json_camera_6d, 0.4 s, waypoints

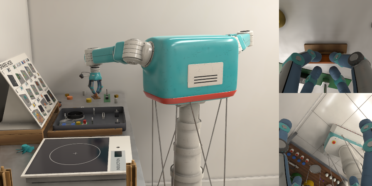R 362 -106 1982, 0 97 23, 5 23 -97, 126, tips 0 -73 123, 72 0 123, 0 72 123, -72 0 123. L -279 -10 1959, 0 97 23, -93 -8 37, 22, tips 0 18 123, 18 0 123, 0 -18 123, -18 0 123. Base. Camera 1296, 0 -97 -24
{"right": {"position": [0.362, -0.106, 1.982], "rotation": [0.999, -0.012, 0.046, 0.048, 0.228, -0.972], "gripper": 0.126, "thumb": [0.000, -0.073, 0.123], "index": [0.072, 0.000, 0.123], "middle": [0.000, 0.072, 0.123], "ring": [-0.072, 0.000, 0.123]}, "left": {"position": [-0.279, -0.010, 1.959], "rotation": [-0.380, 0.215, -0.900, -0.925, -0.084, 0.370], "gripper": 0.022, "thumb": [0.000, 0.018, 0.123], "index": [0.018, 0.000, 0.123], "middle": [0.000, -0.018, 0.123], "ring": [-0.018, 0.000, 0.123]}, "base": [0.000, 0.000, 0.000]}

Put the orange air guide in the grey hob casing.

{"right": {"position": [0.362, -0.106, 1.982], "rotation": [0.999, -0.012, 0.046, 0.048, 0.228, -0.972], "gripper": 0.126, "thumb": [0.000, -0.073, 0.123], "index": [0.072, 0.000, 0.123], "middle": [0.000, 0.072, 0.123], "ring": [-0.072, 0.000, 0.123]}, "left": {"position": [-0.279, -0.001, 1.961], "rotation": [-0.379, 0.216, -0.900, -0.925, -0.084, 0.370], "gripper": 0.021, "thumb": [0.000, 0.017, 0.122], "index": [0.018, 0.000, 0.124], "middle": [0.000, -0.018, 0.123], "ring": [-0.018, 0.000, 0.123]}, "base": [0.000, 0.000, 0.000]}
